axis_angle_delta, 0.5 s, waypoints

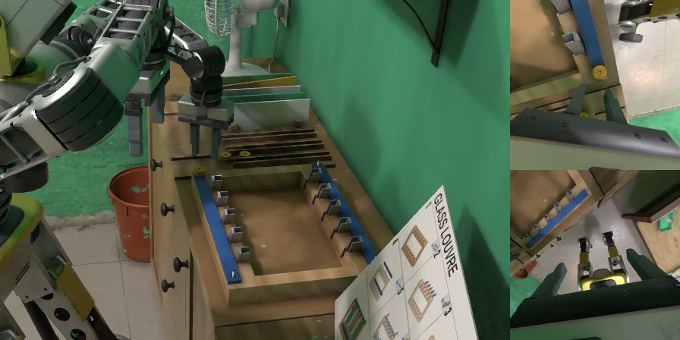R 278 -24 326, 0 0 -100, 0 -100 0, 110. L 290 347 95, 0 0 -100, -99 11 0, 34. Base. Camera 638 -1161 941, -13 86 -50, 98 18 5

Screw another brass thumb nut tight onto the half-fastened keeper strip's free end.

right position: 0.0 0.0 0.0
left position: 1.9 12.3 -3.4; rotation: 0.00 0.00 1.00 24.1; gripper: 3.5
base: 0.0 0.0 0.0
